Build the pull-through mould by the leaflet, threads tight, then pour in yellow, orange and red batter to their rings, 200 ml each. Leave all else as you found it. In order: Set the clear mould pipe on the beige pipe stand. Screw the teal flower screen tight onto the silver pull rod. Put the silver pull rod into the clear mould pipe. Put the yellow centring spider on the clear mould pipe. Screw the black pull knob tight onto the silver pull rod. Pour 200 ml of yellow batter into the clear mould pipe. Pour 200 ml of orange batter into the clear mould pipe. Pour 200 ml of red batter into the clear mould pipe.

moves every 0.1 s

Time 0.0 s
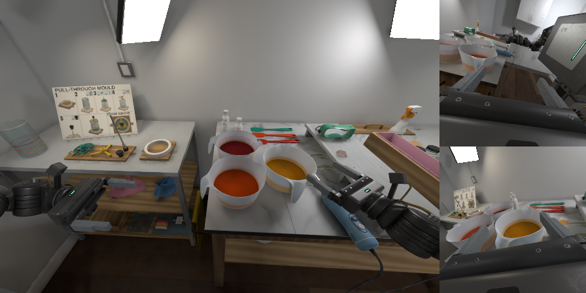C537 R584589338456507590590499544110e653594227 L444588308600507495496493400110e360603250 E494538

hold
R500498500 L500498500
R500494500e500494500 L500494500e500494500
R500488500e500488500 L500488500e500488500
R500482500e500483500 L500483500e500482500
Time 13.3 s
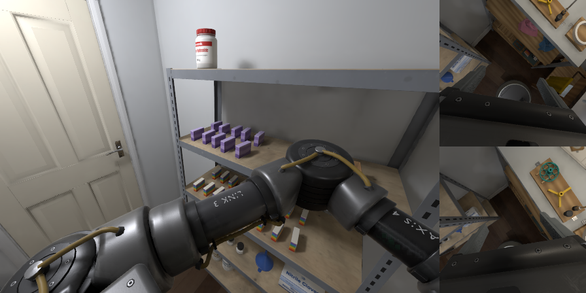C526 R656622241537591520548500412110e648551171 L600617252542591493484500401110e546541309 E543526

L500500498 B534497426
R500500499 B536497423
B537497420
B538496418
R500500499 B540496416
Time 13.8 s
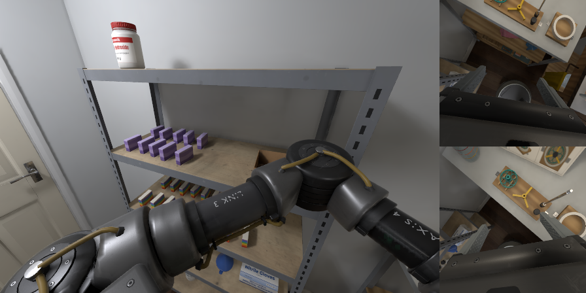C526 R656622241537591520548500412110e648551171 L600617251542591493484500401110e546541309 E543526

B541496416
B541496415
B541496415
B541496417
B542496416
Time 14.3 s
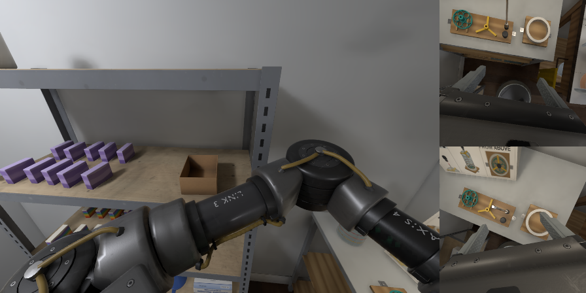C526 R656622241537591520548500412110e648551171 L600617251542591493484500401110e546541309 E543526

B541496418
B540496419
B539496423
B538496424
B537496428
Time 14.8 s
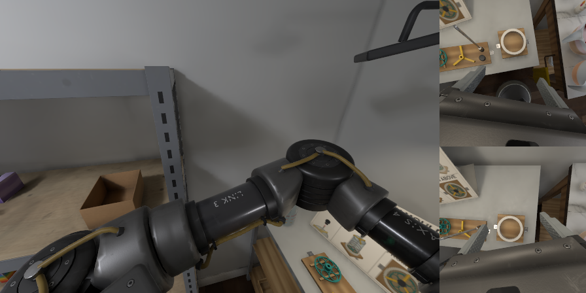C526 R656622241537591520548500412110e647551171 L600617251542591493484500401110e546541309 E543526

B535497432
B533497436
B531497438
B528497443
R499499500 B526498448
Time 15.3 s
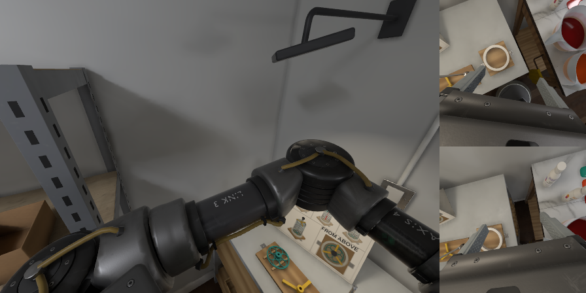C526 R656622241537591520548500412110e647551171 L600617251542591493484500401110e546541309 E543526

B524498455
B521498459
B518498465
L499499501 B515498472
R499499500 B512498477
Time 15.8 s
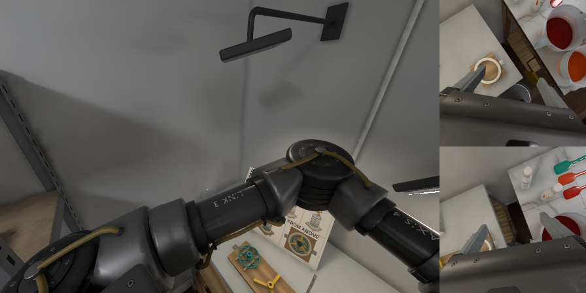C526 R656622241537591520548500412110e647551171 L599617252541591493484500401110e546541310 E543526

B508499483
R498499501 B505499488
L498500501
hold
hold
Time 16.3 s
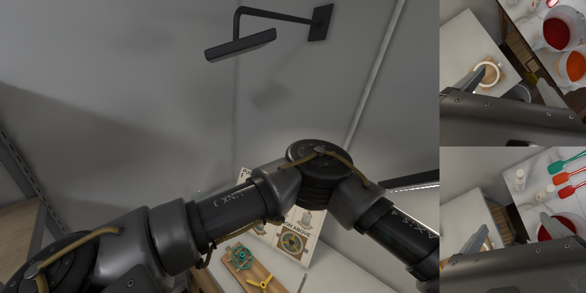C526 R656622241537591520548500412110e647551172 L599617252542591493484500401110e546541310 E543526

hold
hold
hold
hold
R500500501
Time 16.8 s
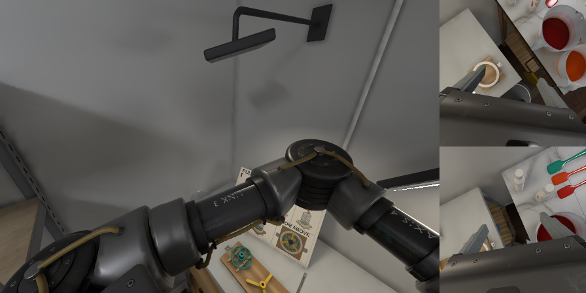C526 R656622241537591520548500412110e647551172 L599617252542591493484500401110e546541310 E543526

hold
hold
hold
B500500500 E497505
E483526
E462558
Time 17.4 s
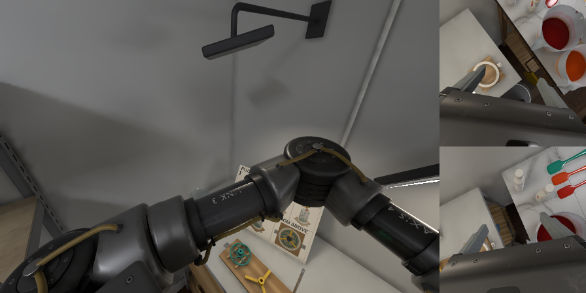C527 R656622245537591521549500413110e649550175 L599617254542591494486500401110e544541311 E542527

E443588
E433603
E435599
E450576
hold
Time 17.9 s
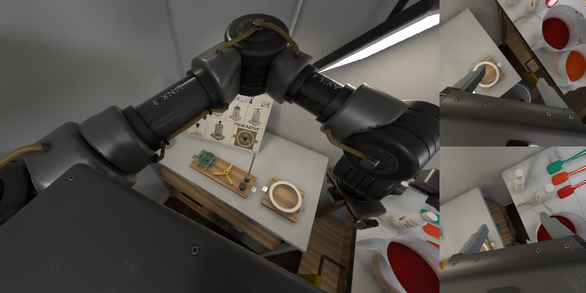C555 R643612297528591531574500433110e658540229 L586607288541591507518500402110e516531325 E524555

hold
hold
hold
hold
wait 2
L491499508500497500500
